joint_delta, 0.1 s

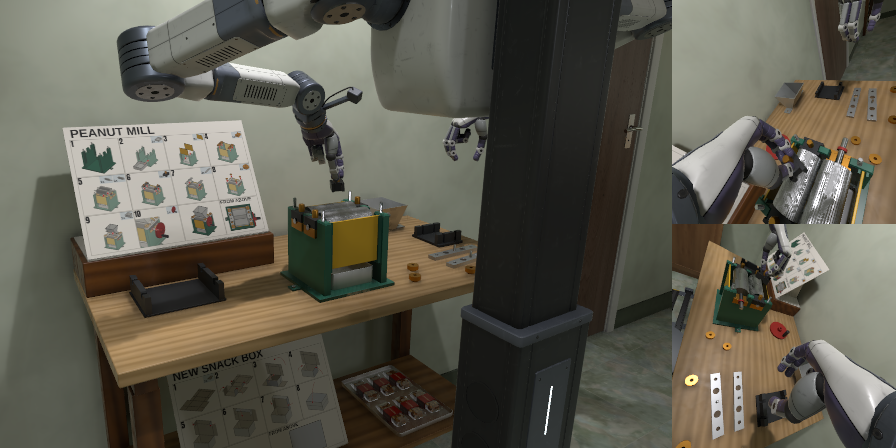R joints 18 93 -45 111 118 -37 -57, 406 -388 1048, 0 0 -100, 58 82 0, 39, tips 15 20 124, 23 73 125, 6 73 125, -10 41 66, -22 39 59. L joints 67 35 -94 115 43 -48 56, 446 -20 1026, -12 -18 -98, -77 64 -2, 6, tips 15 -36 124, 23 -57 125, 7 -58 125, -10 -43 56, -22 -42 50. Torso joints 876. Base. Camera -586 644 1261, 81 -52 -28, -54 -84 1

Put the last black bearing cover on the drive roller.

R500500499499502501498500t500500500r500500500l500500500 L396405533543290292733494t501495499i500504498m500502499r500500501l500500501
